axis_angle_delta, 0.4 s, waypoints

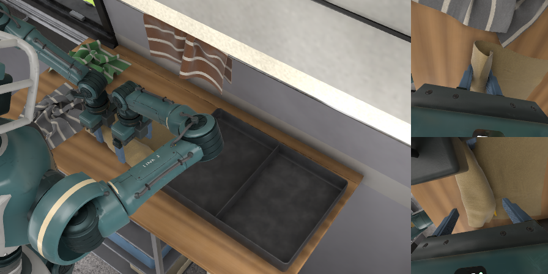R 410 -18 45, 0 0 -100, 100 -1 0, 100. L 405 100 18, 1 0 -100, 100 -1 1, 28. Base. Camera -255 -763 1290, 51 38 -78, 60 -80 0

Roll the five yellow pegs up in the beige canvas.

right position: -0.1 0.0 -2.3
left position: 0.0 0.0 0.0; rotation: 0.54 0.22 0.81 0.1; gripper: 2.5
base: 0.0 0.0 0.0
